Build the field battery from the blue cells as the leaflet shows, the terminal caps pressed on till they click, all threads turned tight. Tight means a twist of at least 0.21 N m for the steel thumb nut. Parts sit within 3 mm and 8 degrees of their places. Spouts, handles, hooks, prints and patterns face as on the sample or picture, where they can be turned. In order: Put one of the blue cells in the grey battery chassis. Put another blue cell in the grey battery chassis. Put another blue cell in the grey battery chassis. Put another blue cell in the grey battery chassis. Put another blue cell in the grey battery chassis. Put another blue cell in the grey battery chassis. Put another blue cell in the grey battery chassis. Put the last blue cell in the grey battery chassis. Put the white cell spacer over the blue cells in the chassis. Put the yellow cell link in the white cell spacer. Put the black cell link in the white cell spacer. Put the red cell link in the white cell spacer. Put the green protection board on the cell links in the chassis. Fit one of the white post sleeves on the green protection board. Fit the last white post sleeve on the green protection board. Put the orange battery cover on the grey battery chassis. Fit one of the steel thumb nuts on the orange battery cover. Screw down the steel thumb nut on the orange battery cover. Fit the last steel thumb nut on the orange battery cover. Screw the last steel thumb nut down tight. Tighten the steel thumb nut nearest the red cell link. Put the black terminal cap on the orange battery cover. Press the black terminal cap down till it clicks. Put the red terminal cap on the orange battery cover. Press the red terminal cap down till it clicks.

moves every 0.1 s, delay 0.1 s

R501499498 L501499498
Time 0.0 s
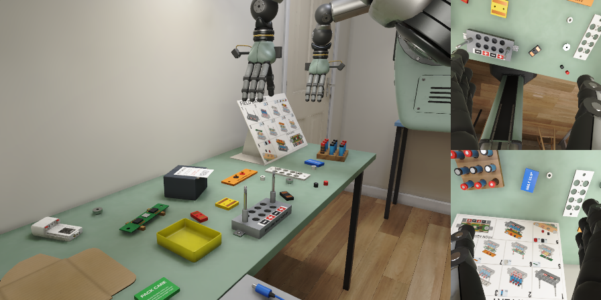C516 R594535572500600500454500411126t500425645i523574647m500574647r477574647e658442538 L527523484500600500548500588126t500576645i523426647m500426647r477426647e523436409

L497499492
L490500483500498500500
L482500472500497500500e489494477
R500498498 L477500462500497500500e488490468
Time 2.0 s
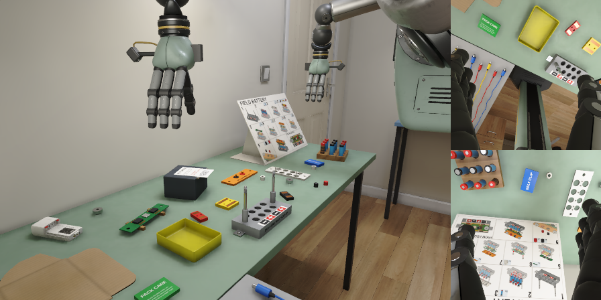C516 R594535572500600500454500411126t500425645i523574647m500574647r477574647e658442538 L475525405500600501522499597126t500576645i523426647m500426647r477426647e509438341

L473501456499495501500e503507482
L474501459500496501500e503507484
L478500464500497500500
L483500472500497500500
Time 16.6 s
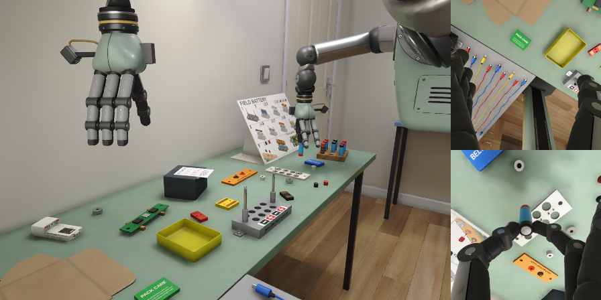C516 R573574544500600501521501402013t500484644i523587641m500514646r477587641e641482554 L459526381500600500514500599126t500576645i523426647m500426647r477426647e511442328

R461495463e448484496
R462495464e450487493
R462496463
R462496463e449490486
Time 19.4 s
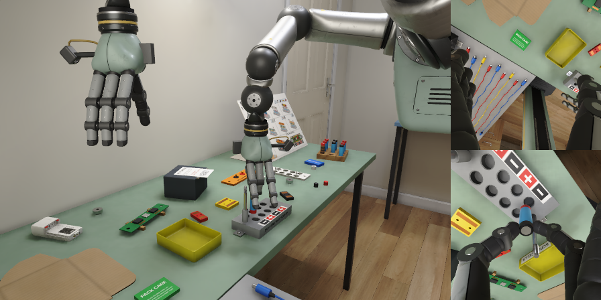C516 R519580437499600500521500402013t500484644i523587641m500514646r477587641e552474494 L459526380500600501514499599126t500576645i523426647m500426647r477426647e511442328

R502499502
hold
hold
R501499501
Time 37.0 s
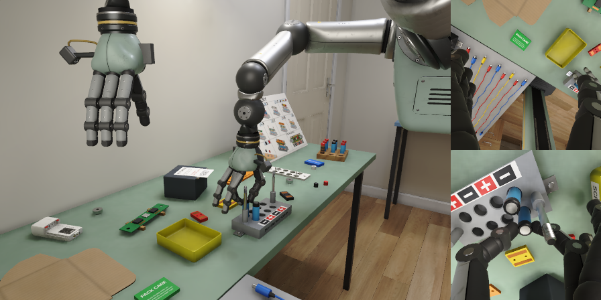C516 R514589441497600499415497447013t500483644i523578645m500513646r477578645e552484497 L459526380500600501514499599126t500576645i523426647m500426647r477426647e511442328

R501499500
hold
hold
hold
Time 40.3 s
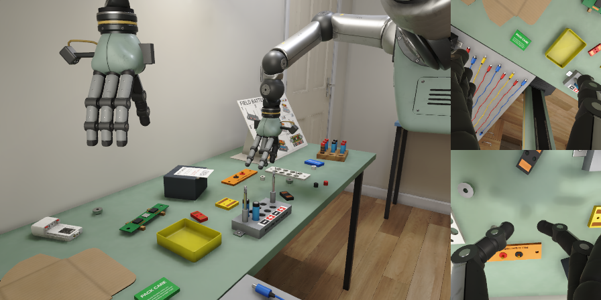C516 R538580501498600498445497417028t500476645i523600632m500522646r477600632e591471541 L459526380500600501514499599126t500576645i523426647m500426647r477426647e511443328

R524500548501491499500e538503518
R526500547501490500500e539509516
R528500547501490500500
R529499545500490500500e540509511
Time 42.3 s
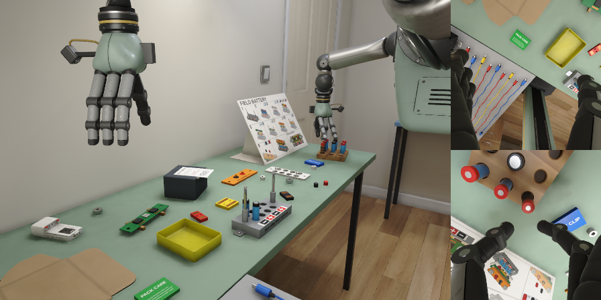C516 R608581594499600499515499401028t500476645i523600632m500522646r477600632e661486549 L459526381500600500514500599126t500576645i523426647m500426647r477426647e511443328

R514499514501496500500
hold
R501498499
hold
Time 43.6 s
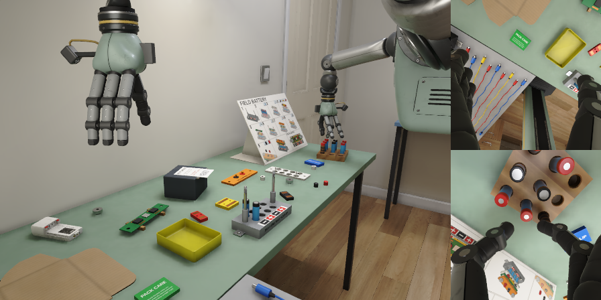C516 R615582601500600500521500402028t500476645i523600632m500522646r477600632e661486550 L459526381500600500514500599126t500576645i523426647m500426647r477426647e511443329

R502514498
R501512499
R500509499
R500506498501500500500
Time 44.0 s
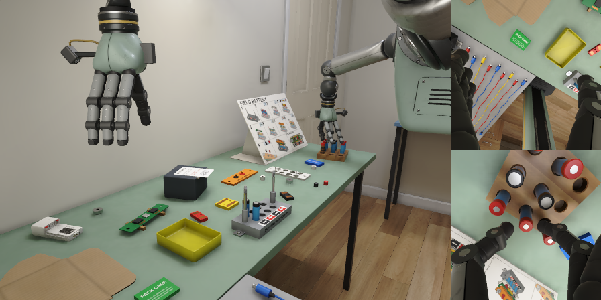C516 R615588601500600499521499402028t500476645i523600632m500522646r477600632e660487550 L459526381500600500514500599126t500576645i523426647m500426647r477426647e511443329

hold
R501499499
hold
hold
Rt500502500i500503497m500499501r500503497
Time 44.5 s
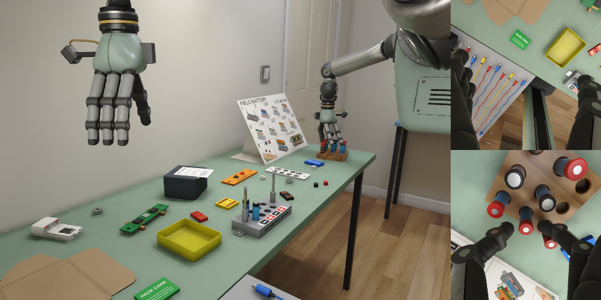C516 R615589601500600500521500402028t500476645i523600632m500522646r477600632e659487550 L459526381500600500514500599126t500576645i523426647m500426647r477426647e511443329

Rt500506500m500496501
hold
Rt500506500i500503497m500494500r500503497
Rt500506500m500494500
Rt500506500m500494500
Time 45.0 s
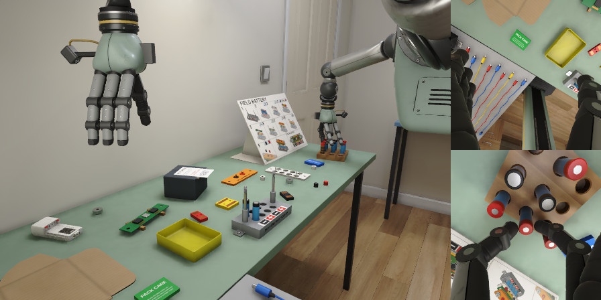C516 R615589601500600500521500402018t500482645i523599632m500517647r477599632e659487550 L459526381500600500514500599126t500576645i523426647m500426647r477426647e511443329

Rt500501499m500498499
Rt500505498i500503498m500491496r500503498
Rt500509496i500499500m500484493r500499500
Rt500513495i500496503m500479491r500496503
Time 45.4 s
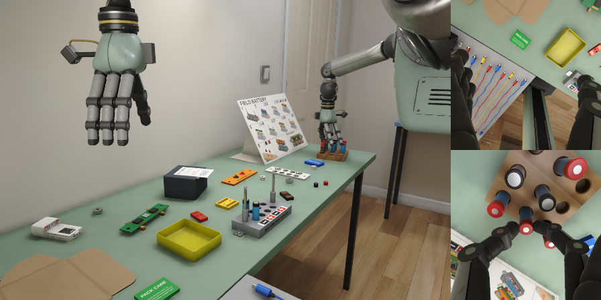C516 R615589601500600500521500402015t500483645i523600632m500515647r477600632e659487550 L459526381500600500514500599126t500576645i523426647m500426647r477426647e511443329

R501497499i500494505m500481492r500494505
R501490498t500513495i500494505m500481492r500494505
R500481498i500493505r500493505
R497470498i500494504r500494504
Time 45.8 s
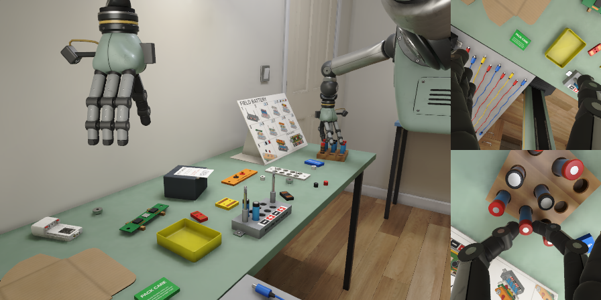C516 R615588601500600500521500402013t500484645i523595636m500514646r477595636e660487550 L459526381500600500514500599126t500576645i523426647m500426647r477426647e511443329

R495463497i500495504r500495504
R491468495500499500500i500494504r500494504
R487477494500498500500
R485481494499497499500i500498501r500498501
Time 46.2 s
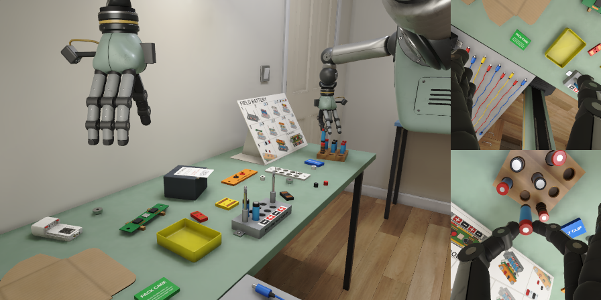C516 R612573600500600501522501402013t500484645i523587641m500514646r477587641e662486549 L459526381500600500514500599126t500576645i523426647m500426647r477426647e511443329

R485481494499497499500
R476481491500497500500e485486503
R464483486500496500500i500498501r500498501e477483505
R453485482500495500500e468482506
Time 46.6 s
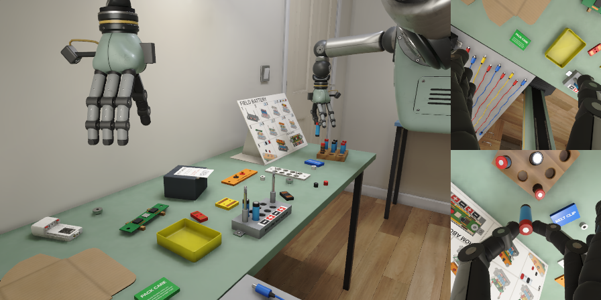C516 R602566597500600500527500404013t500484645i523586642m500514646r477586642e658482550 L459526381500600500514500599126t500576645i523426647m500426647r477426647e511443329

R451490480500494500500e464483505
R451493477500494500500e465484503
R454493474500495500500i500498501r500498501e468486501
R458493469500495501500
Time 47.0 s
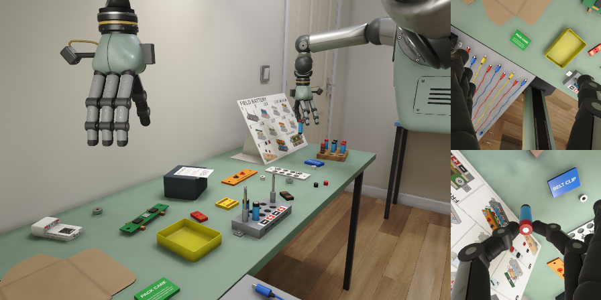C516 R580562588501600500535500406013t500484645i523584643m500514646r477584643e644474553 L459526381500600500514500599126t500576645i523426647m500426647r477426647e511443328

R462493464500494501500
R467493460500494500500
R470492457500495500500
R474492453500495501500
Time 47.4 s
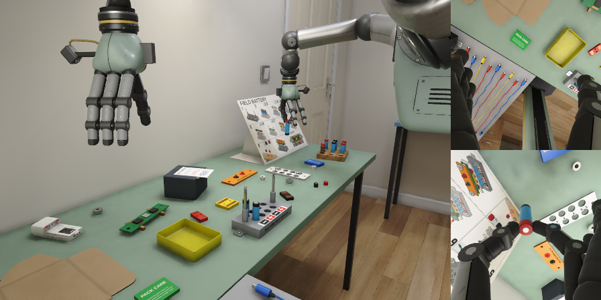C516 R564559572501600500543500410013t500484645i523583643m500514646r477583643e633471553 L459526381500600500514500599126t500576645i523426647m500426647r477426647e511442328

R478493451500494501500e483491497
R482493451499494500500e481485495
R484492449499495500500e480483494
R486493449500495500500e479487494
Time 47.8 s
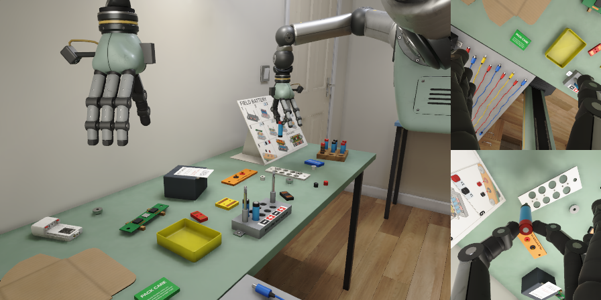C516 R554557551500600500550500414013t500484645i523582643m500514646r477582643e625466551 L459526380500600500514500599126t500576645i523426647m500426647r477426647e511443328

R487493448500494500500e477491494
R486493448499494500500e475492493
R486493449499495500500e472486489
R487493448499495500500e470481485
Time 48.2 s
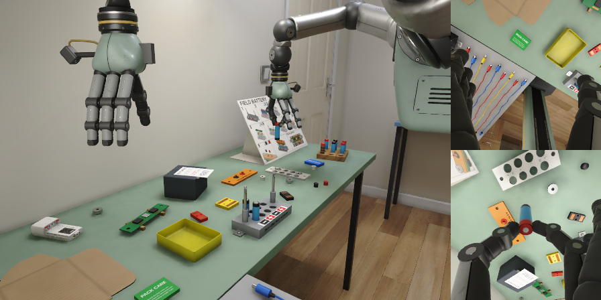C516 R547554528500600500557500418013t500484645i523582643m500514646r477582643e616461549 L459526380500600500514500599126t500576645i523426647m500426647r477426647e511442328

R487493448500494501500e469484484
R487493448500494501500e467489483
R487494449499495500500e465492481
R486493449499494500500e465493479
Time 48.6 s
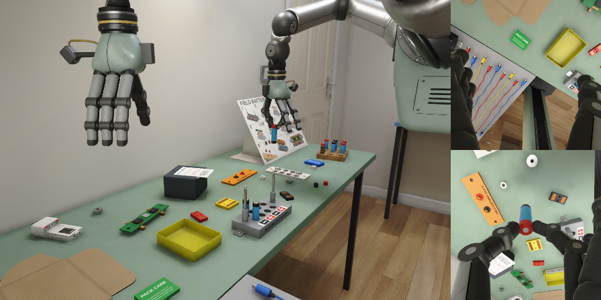C516 R542551508500600501563501422013t500484645i523582643m500514646r477582643e602454542 L459526380500600501514499599126t500576645i523426647m500426647r477426647e511442328

R486493449499494500500e465493476
R487494449499495500500
R488495449500495500500
R488502450500494501500
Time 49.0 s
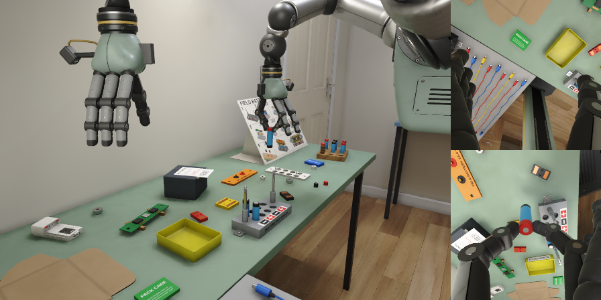C516 R534549483501600500570500429013t500484645i523582643m500514646r477582643e587451531 L459526380500600500514500599126t500576645i523426647m500426647r477426647e511442328

R488513453499494501500
R490527460499495500500e466515472
R493538471500495500500e470521476
R496546482500495501500e475527482
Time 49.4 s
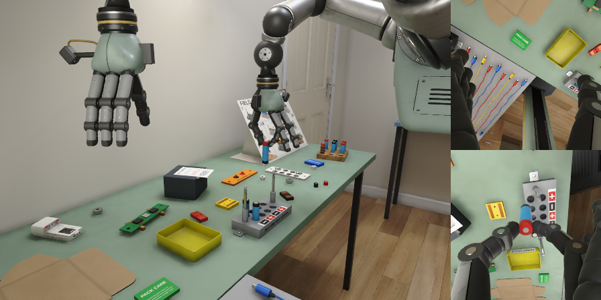C516 R529557463501600500576500435013t500484645i523582643m500514646r477582643e571454518 L459526380500600501514499599126t500576645i523426647m500426647r477426647e511442328

R498548490499496501500e481534491
R500543495499497501500e486536496
R502534498
R502520500
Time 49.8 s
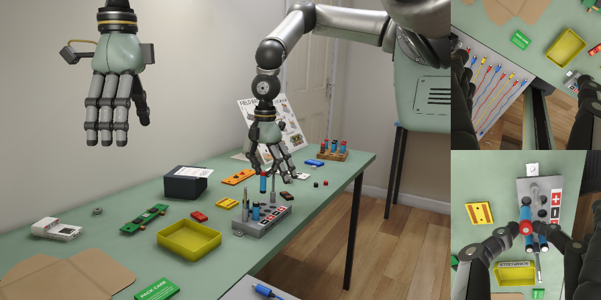C516 R528575459501600500579500439013t500484645i523582643m500514646r477582643e562467513 L459526380500600501514499599126t500576645i523426647m500426647r477426647e511442328

R501507500
R501500500
hold
hold
hold
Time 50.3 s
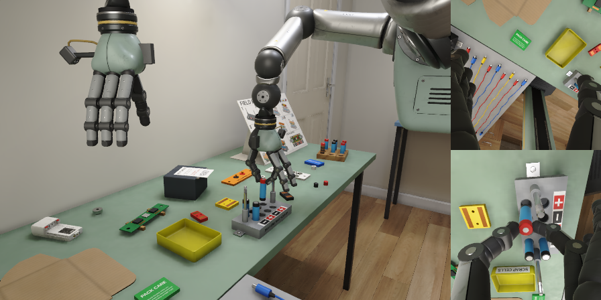C516 R528581458500600500579500439013t500484645i523582643m500514646r477582643e561471513 L459526380500600501514499599126t500576645i523426647m500426647r477426647e511442328

R502499501
R502499502
hold
R502499501
hold
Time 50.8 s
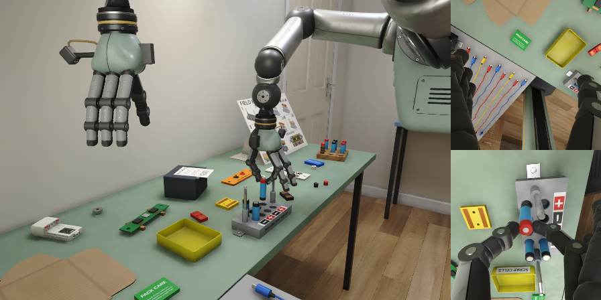C516 R528581459500600500579500439013t500484645i523582643m500514646r477582643e561471513 L459526380500600501514499599126t500576645i523426647m500426647r477426647e511442328

hold
R501500500
R501502500
R502504500500500499500
R502505500499500499500
R502505501
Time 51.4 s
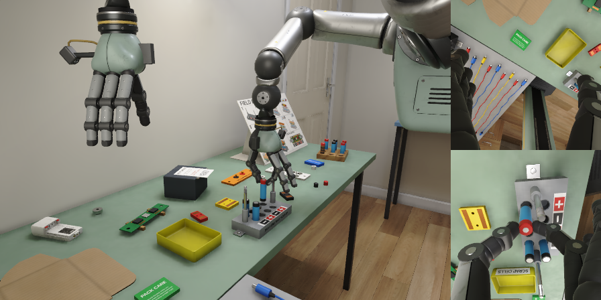C516 R528582459501600500579499439013t500484645i523582643m500514646r477582643e561472513 L459526380500600501514499599126t500576645i523426647m500426647r477426647e511442328

R501505501
R501505500
R502505500
R502504500
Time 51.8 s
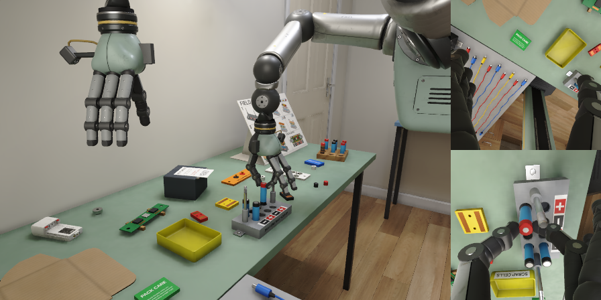C516 R528584459501600499579498439013t500484645i523582643m500514646r477582643e561474513 L459526380500600501514499599126t500576645i523426647m500426647r477426647e511442328

R501504501
R501505501
R501505500
R502505500
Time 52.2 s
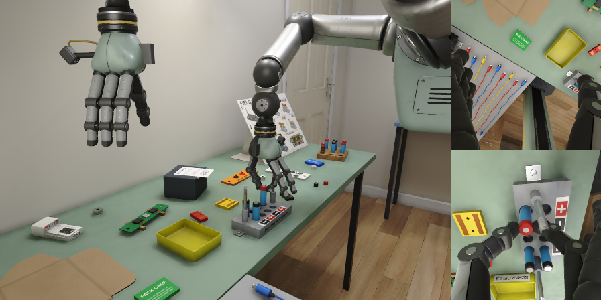C516 R528587459501600499579499439013t500484645i523582643m500514646r477582643e560476513 L459526380500600501514499599126t500576645i523426647m500426647r477426647e511442328

R502505500
R501504500
hold
R502499501
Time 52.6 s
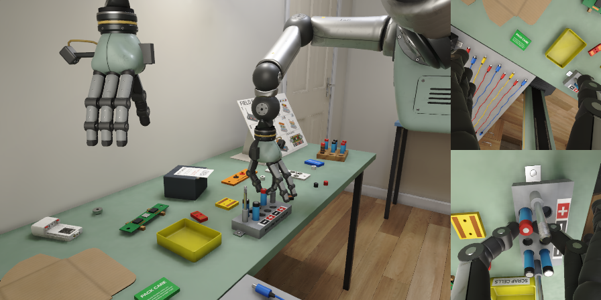C516 R528589459501600499579499439013t500484645i523582643m500514646r477582643e560477513 L459526380500600501514499599126t500576645i523426647m500426647r477426647e511442328

hold
hold
R501499500
hold
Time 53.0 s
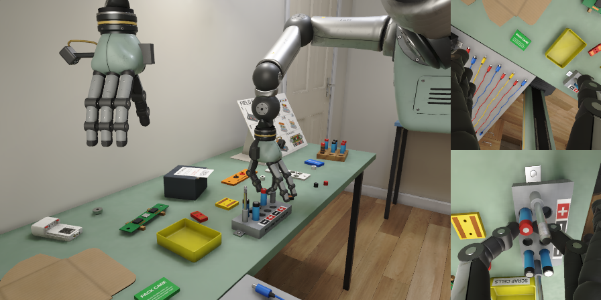C516 R528589459501600499579499439013t500484645i523582643m500514647r477582643e560477513 L459526380500600501514499599126t500576645i523426647m500426647r477426647e511442328

hold
Rt500507498i500499500m500490497r500499500
Rt500499500i500501500m500499500r500501500
Ri500501500m500501500r500501500
hold
Rt500499500i500499500m500501500r500499500
hold
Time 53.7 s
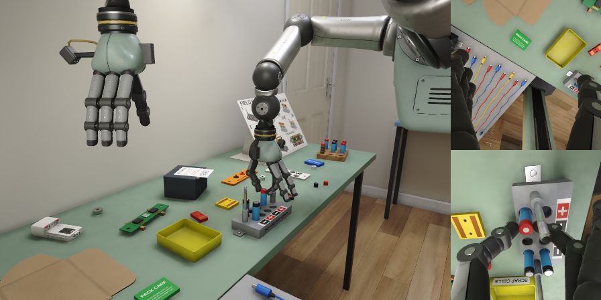C516 R528589459501600499579499439016t500482645i523583643m500516647r477583643e560477513 L459526380500600501514499599126t500576645i523426647m500426647r477426647e511442328

R501500500t500495499i500501499m500505499r500501499
Rt500492499i500511493m500507499r500511493
Rt500494500i500513492m500505500r500513492
Rt500497500i500513491m500503500r500513491
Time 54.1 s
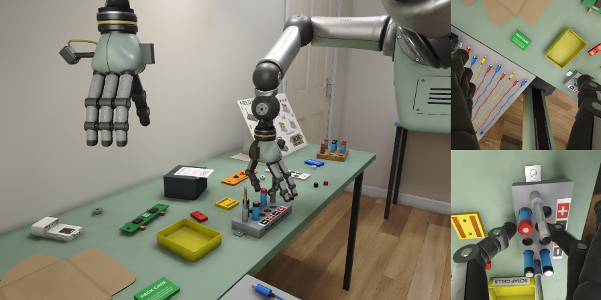C516 R528589459501600499579499439026t500478644i523587641m500521646r477587641e560477513 L459526380500600501514499599126t500576645i523426647m500426647r477426647e511442328

R501494501i500511492r500511492
R501485501i500508493r500508493
R502474501i500506495r500506495
R503463501
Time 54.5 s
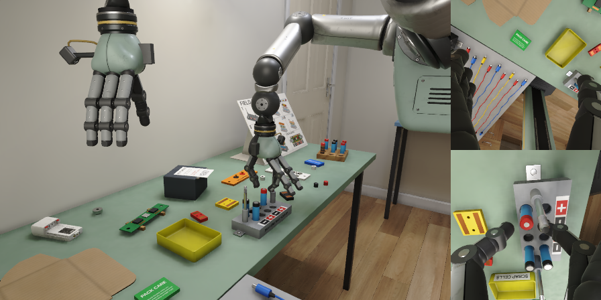C516 R528584459501600499579499439029t500476645i523600631m500522646r477600631e561475514 L459526380500600501514499599126t500576645i523426647m500426647r477426647e511442328

R503454504500502500500
R504450507500504500500
R506450512500505500500e519469512
R509452518500505499500e523469514
